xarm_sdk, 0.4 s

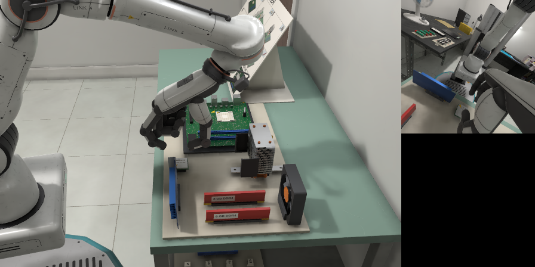R 472 -59 68, -8 -11 -99, -98 19 6, 28, tips 23 32 154, 23 101 156, 9 62 106, -14 57 94, -30 55 85. Base. Camera 346 -788 644, 20 79 -58, 97 -24 0
arm.set_servo_cartesian([472.1, -59.5, 68.0, 176.7, -7.0, -100.5])
arm.set_gripper_position(172)
arm.move_thumb(23.4, 32.3, 154.2)
arm.move_index(23.3, 100.7, 156.0)
arm.move_middle(8.5, 61.6, 105.8)
arm.move_ring(-14.3, 56.9, 94.0)
arm.move_little(-30.1, 55.5, 84.8)
base.move(0.0, 0.0, 0.0)

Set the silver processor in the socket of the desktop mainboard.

arm.set_servo_cartesian([472.2, -59.6, 63.2, 176.8, -7.0, -100.5])
arm.move_thumb(23.8, 31.9, 154.4)
arm.move_middle(8.5, 61.6, 105.7)
arm.move_ring(-14.0, 57.1, 94.0)
arm.move_little(-29.8, 55.1, 84.8)
